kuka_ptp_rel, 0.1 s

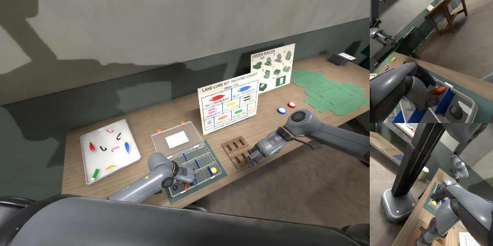R joints 33 84 -66 92 -54 73 59, 377 -300 155, -6 5 -100, -50 86 7, 96, tips 17 -13 122, 29 105 124, 6 107 125, -13 40 66. L joints -13 32 -49 124 36 -59 -42, 271 12 33, 0 -5 -100, -6 100 -5, 13, tips 17 -26 123, 25 -67 125, 6 -44 75, -13 -40 66. Torso joints 804. Base. Head 6 54. Camera 123 8 729, 58 6 -81, 10 -99 0

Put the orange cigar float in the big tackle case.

R: PTP_REL {A1 0.04, A2 -0.05, A3 -0.01, A4 -0.03, A5 -0.02, A6 0.02, A7 0.04}
L: PTP_REL {A1 0.01, A2 0.33, A3 0.20, A4 1.29, A5 -0.02, A6 -0.86, A7 0.67}
L: GRIP(14.0)
L: SET_index({index_x 0.0, index_y 0.9, index_z 0.8})
